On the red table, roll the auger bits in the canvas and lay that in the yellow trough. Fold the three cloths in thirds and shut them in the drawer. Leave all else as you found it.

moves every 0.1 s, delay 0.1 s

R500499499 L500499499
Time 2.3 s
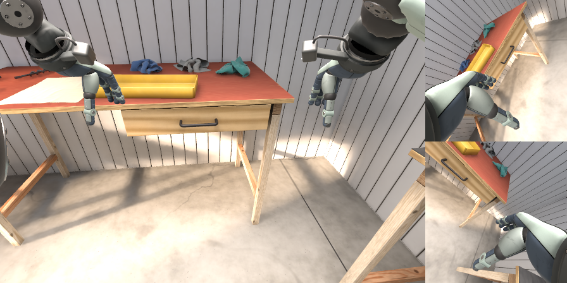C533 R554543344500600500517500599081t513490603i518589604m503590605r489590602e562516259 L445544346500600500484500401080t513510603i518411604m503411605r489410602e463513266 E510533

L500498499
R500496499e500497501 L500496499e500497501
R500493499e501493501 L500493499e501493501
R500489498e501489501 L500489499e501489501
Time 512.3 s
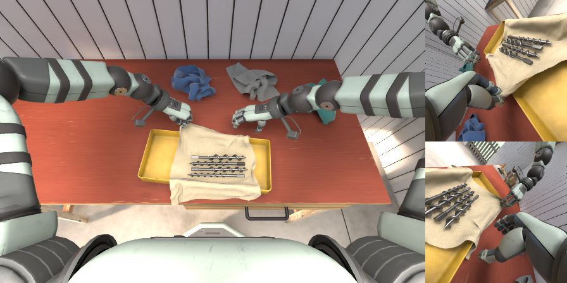C562 R529646339486599503403486518054t513508604i517575605m503575605r489575602e596556296 L474649345500600507400500507000t511466604i518460605m503458606r489462602e414557303 E500562

R501504502495507498500t500503500i501500500m500499500r500495500
R501504502495507498500t501512498i500495499m500498499r500496500
R501505502496506498500t500499500i500498500m500498500r500499500
R501505502496506498500t499500500i500495500m500495500r500497500
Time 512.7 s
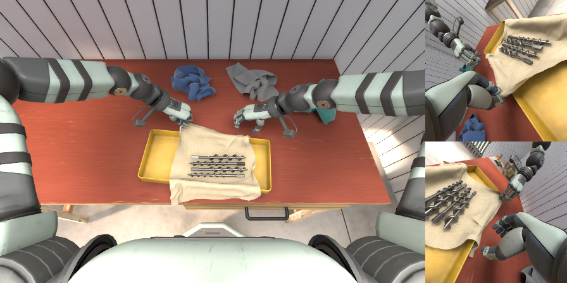C562 R530648341489599497404490528038t513518604i518568605m503569605r489567602e594557297 L474649345500600507400500507000t511466604i518460605m503458606r489462602e414557303 E500562

R501504502495506498500i500497500m500495500
R501503502495506498500t501514497i500493499m500497499
R501504502495506498500t500499500i500499500m500499500r500499500
R501505502495506498500t500498500
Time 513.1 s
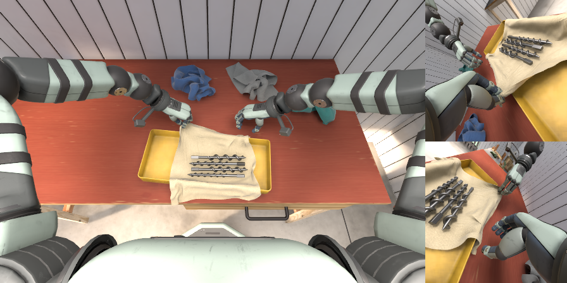C562 R530650342491599491407495537029t513521603i518562605m503564605r489565602e593558299 L474649345500600507400500507000t511466604i518460605m503458606r489462602e414557303 E500562

R501505501496506498500
R501506502496506498500
R501509502496506498500
R501514500497504498500
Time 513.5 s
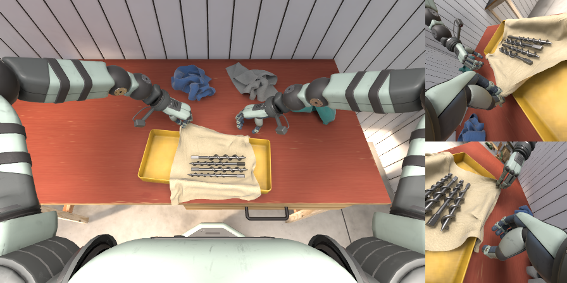C562 R531653343493599485411501545035t512516604i518564605m503564605r489564602e591559300 L474649345500600507400500507000t511466604i519460605m503458606r489462602e414557303 E500562

R500518498498502499500
R500519498
R499517498
R496511499
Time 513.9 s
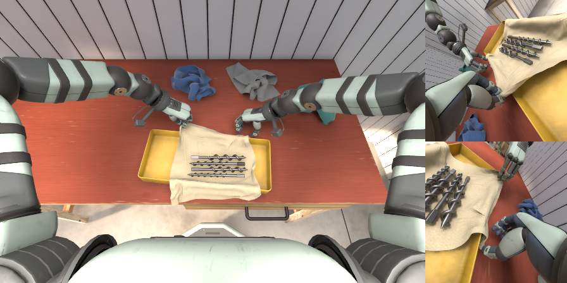C562 R531660343494598482412503547036t512516604i518564605m503564605r489564602e589564302 L474649345500600507400500507000t511466604i518460605m503458606r489462602e414557303 E500562

R494505499
R495501500
hold
hold
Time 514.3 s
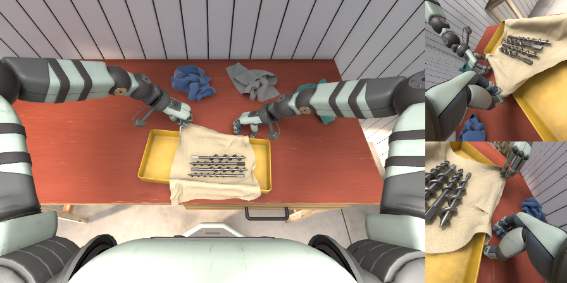C562 R529662343494598482412503547036t512516604i518564605m503564605r489564602e587565303 L474649345500600507400500507000t511466604i519460605m503458606r489462602e414557303 E500562

hold
R500498498
R500497497
R500496496
R499496496
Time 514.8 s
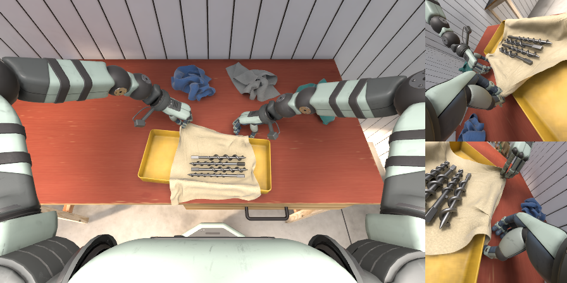C562 R529662342494598482412503547036t512516604i518564605m503564605r489564602e588565303 L474649345500600507400500507000t511466604i519460605m503458606r489462602e414557303 E500562

R498496497501501500500
R496497498
R496498499
R495499499
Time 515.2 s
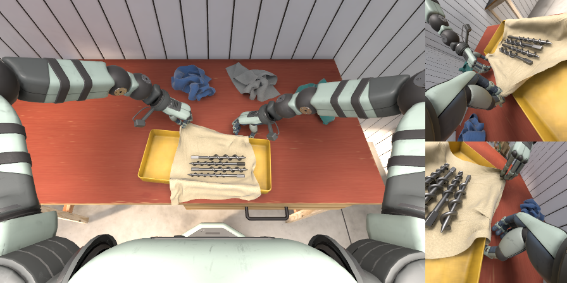C562 R528661342494598483412503548036t512516604i518564605m503564605r489564602e588564303 L474649345500600507400500507000t511466604i519460605m503458606r489462602e414557303 E500562

hold
R498499499
R499499499
R499499499
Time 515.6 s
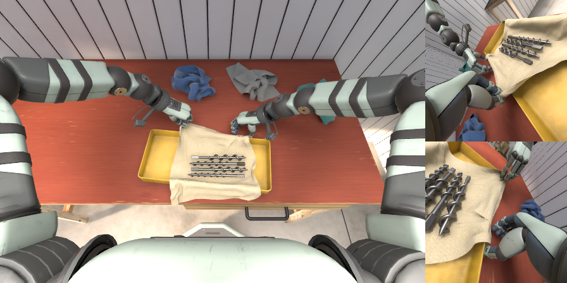C562 R527661342494598483412503548036t512516604i518564605m503564605r489564602e587564303 L474649345500600507400500507000t511466604i519460605m503458606r489462602e414557303 E500562

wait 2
Rt500503500i500497500m500497500r500496500
Rt500504500i500495500m500495500r500495500
Rm500495500r500495500
Rt500503500i500495500m500495500r500495500
Rt500503500i500495500m500495500r500494500
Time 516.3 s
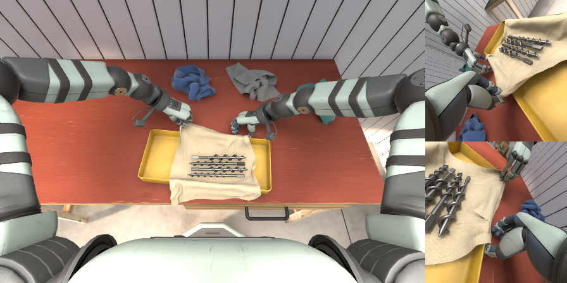C562 R527661342494598483412503548028t512519604i518559605m503559605r489559602e587564303 L474649345500600507400500507000t511466604i519460605m503458606r489462602e414557303 E500562

Rm500495500r500494500
Rt500503500i500495500m500495500r500494500
Rt500503500i500495500m500495500r500494500
Rt500503500i500495500m500495500r500494500
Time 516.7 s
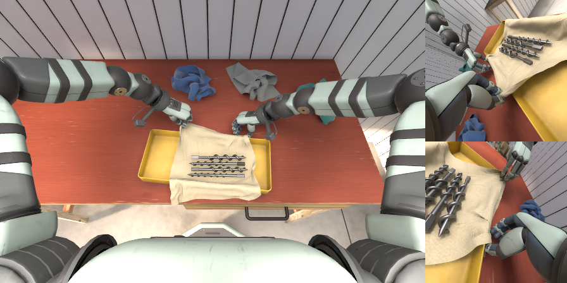C562 R527661342494598483412503548019t513522604i518554605m503553605r489552602e587564303 L474649345500600507400500507000t511466604i519460605m503458606r489462602e414557303 E500562

Rt500504500i500495500m500495500r500494500
Ri500495500m500495500r500494500
Rt500504500i500495500m500495500r500494500
Rt500504500i500495500m500495500r500494500
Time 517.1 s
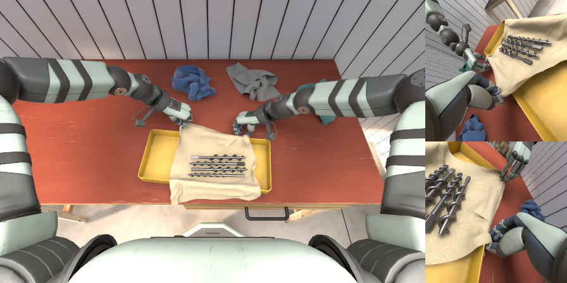C562 R527661342494598483412503548009t513526604i518548605m503547605r489545603e587564303 L474649345500600507400500507000t511466604i519460605m503458606r489462602e414557303 E500562

Ri500494500m500495500r500494499
Rt500504500i500494499m500494500
Rt500504501i500494499m500494500
Rt500504501
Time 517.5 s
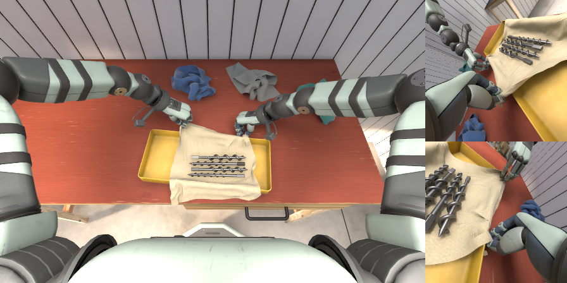C562 R527661342494598483412503548000t513530604i518541605m503541606r489539602e587564303 L474649345500600507400500507000t511466604i519460605m503458606r489462602e414557303 E500562

Rt500505500
Rt500508499
Rt500509499
Rt500509499
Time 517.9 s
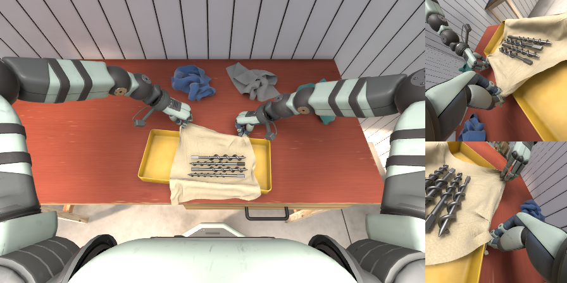C562 R527661342494598483412503548000t512532606i518539605m503538606r489538602e587564303 L474649345500600507400500507000t511466604i519460605m503458606r489462602e414557303 E500562

Rt501512496i499495498m501497498
Rt504527487i498486493m501492495
Rt506540476i496478487m502488492
Rt507542472i496476485m501487491
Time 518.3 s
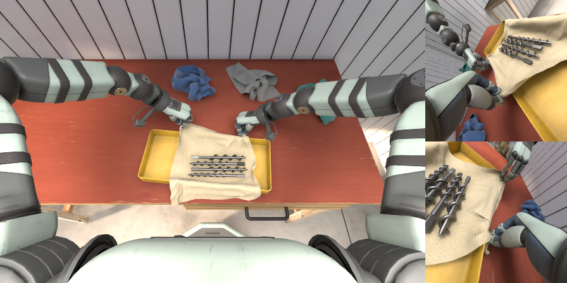C562 R527661342494598483412503548000t512536605i518540605m505539606r489538602e587564303 L474649345500600507400500507000t511466604i519460605m503458606r489462602e414557303 E500562

Rt507540474
Ri496478486m502487492
Rt507535476
hold
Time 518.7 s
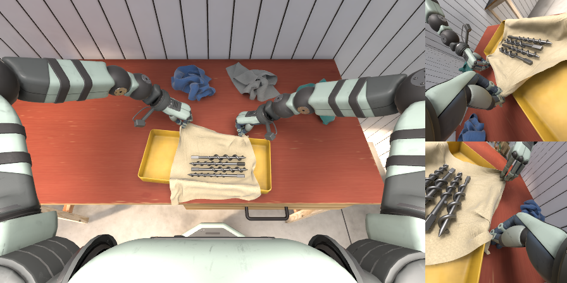C562 R527661342494598483412503548000t511544603i518539604m503538605r489538602e587564303 L474649345500600507400500507000t511466604i519460605m503458606r489462602e414557303 E500562

R499499499
Rt507532477
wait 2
R499500499
Rt501491503i500504501m500504500r500504500
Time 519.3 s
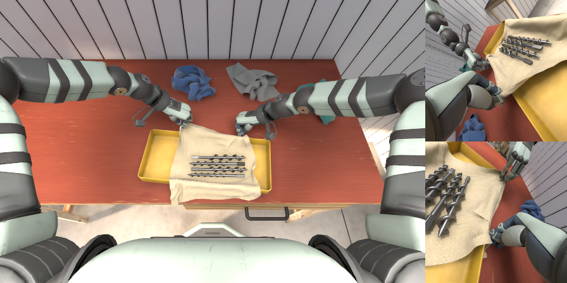C562 R527661342494598483412503548000t511546602i518538604m503537605r489538602e587564303 L474649345500600507400500507000t511466604i519460605m503458606r489462602e414557303 E500562

Rt501490504i500504500
Rt505522487i497483489m502491494r500499500
R499499499t507532478i496475485m502486493
hold
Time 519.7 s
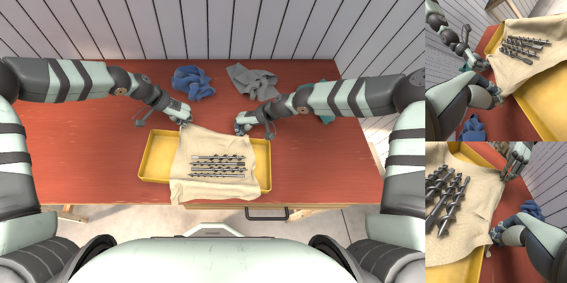C562 R526661342494598483412503548000t511548601i518538603m503539605r489539602e587564303 L474649345500600507400500507000t511466604i519460605m503458606r489462602e414557303 E500562

Ri496479488
Rt507528479m502487492
Ri496479487
Rm502488492
